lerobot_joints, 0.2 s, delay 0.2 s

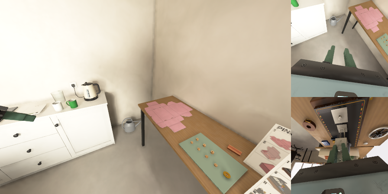R joints 81 113 -109 60 -97 78 -79, -91 -850 979, -57 -11 -82, 44 -88 -19, 15. L joints 117 96 -74 128 -85 77 21, 374 413 1253, 66 -16 -73, -23 -97 1, 30. Torso joints 508. Base. Camera 117 1 1463, 89 2 -45, 2 -100 0
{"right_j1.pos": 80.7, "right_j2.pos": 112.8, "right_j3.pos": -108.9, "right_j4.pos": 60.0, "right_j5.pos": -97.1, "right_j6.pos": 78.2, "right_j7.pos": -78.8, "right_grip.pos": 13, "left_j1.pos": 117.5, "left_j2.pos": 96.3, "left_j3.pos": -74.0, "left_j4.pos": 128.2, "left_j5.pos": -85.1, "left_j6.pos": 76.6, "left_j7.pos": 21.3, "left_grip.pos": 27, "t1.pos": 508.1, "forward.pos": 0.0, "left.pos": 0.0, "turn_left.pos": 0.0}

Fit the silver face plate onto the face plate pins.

{"right_j1.pos": 80.1, "right_j2.pos": 112.6, "right_j3.pos": -108.1, "right_j4.pos": 61.4, "right_j5.pos": -97.3, "right_j6.pos": 78.8, "right_j7.pos": -77.4, "right_grip.pos": 7, "left_j1.pos": 117.4, "left_j2.pos": 96.3, "left_j3.pos": -74.0, "left_j4.pos": 128.2, "left_j5.pos": -85.1, "left_j6.pos": 76.6, "left_j7.pos": 21.3, "left_grip.pos": 27, "t1.pos": 508.2, "forward.pos": -0.1, "left.pos": -0.1, "turn_left.pos": 0.0}
